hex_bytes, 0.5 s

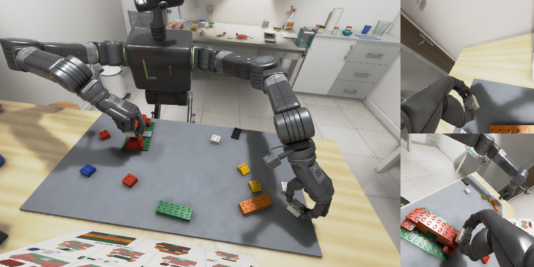R -209 422 466, 0 100 0, 100 0 1, 27, tips 15 25 124, 24 68 125, 7 67 125, -11 43 56, -22 42 51. L 279 453 231, 0 100 0, -66 0 75, 27, tips 14 -25 124, 24 -67 125, 6 -67 125, -10 -43 56, -22 -42 51. Base. Camera 525, 4 68 74, 100 -5 0

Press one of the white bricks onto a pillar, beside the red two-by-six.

8257E88C58028037E0DF4800800800800800800800800800800800800800800800800800800800800800E028087F27FF7FE8147FD8018147F8800800800800800800800800800
